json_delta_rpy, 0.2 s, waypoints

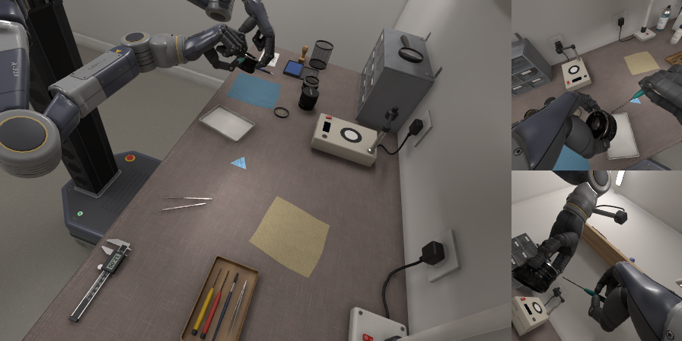R 516 3 265, 88 20 -43, 33 40 86, 0, tips 18 35 107, 19 54 108, 7 45 64, -10 43 57, -22 42 52. L 495 107 219, -23 -36 -91, -97 0 25, 55, tips 15 -13 124, 24 -83 125, 6 -84 125, -10 -43 55, -22 -42 51. Camera 685 -605 596, -8 65 -75, 94 30 16

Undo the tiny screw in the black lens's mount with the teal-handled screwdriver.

{"right": {"position": {"x": 1.5, "y": -0.6, "z": -4.3}, "rotation": {"roll": -2.3, "pitch": 14.1, "yaw": -5.6}, "thumb": {"thumb_x": 0.6, "thumb_y": 4.8, "thumb_z": -2.0}, "index": {"index_x": 1.0, "index_y": -5.4, "index_z": -3.5}, "middle": {"middle_x": -0.1, "middle_y": 0.2, "middle_z": -0.2}, "ring": {"ring_x": 0.0, "ring_y": 0.0, "ring_z": 0.1}, "little": {"little_x": 0.3, "little_y": 0.0, "little_z": 0.0}}, "left": {"position": {"x": 0.2, "y": 0.2, "z": 0.5}, "grip": 0.41, "thumb": {"thumb_x": 3.9, "thumb_y": -42.1, "thumb_z": -13.1}, "index": {"index_x": -2.2, "index_y": 21.0, "index_z": -3.1}, "middle": {"middle_x": 0.3, "middle_y": 21.0, "middle_z": -5.7}, "ring": {"ring_x": -0.1, "ring_y": -0.3, "ring_z": -0.2}, "little": {"little_x": 0.4, "little_y": 0.0, "little_z": 0.0}}}
